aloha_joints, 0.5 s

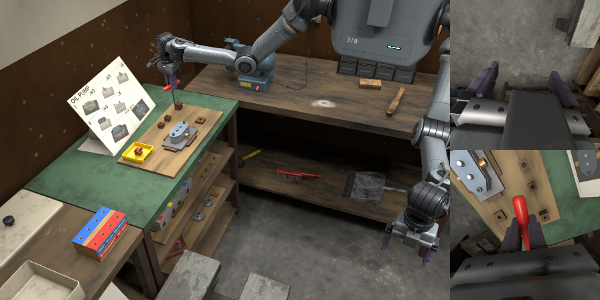R joints 10 37 64 65 24 -105 94, 193 -813 199, 0 1 -100, -13 -99 -1, 18. L joints 29 -1 12 76 -27 -105 16, 579 276 162, 0 0 -100, 0 -100 0, 94. Torso joints 615. Base. Camera 1337 219 1044, -65 -43 -63, -52 85 -5
[0.498, -0.023, 0.206, 1.323, -0.463, -1.835, 0.278, 1.00, 0.171, 0.654, 1.123, 1.141, 0.420, -1.835, 1.648, 0.19, 0.615, 0.000, 0.000, 0.000]

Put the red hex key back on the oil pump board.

[0.499, -0.022, 0.205, 1.321, -0.463, -1.834, 0.279, 1.00, 0.134, 0.790, 1.329, 0.898, 0.232, -1.705, 1.357, 0.00, 0.615, 0.000, 0.000, 0.000]
